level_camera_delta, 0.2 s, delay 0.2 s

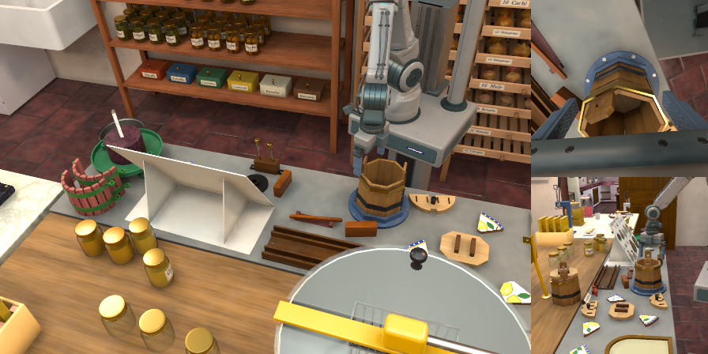R 231 960 1086, 0 100 0, 68 0 73, 110. Base. Camera 1127, -5 68 73, 100 8 0

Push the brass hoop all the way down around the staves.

R502500496 B500500500
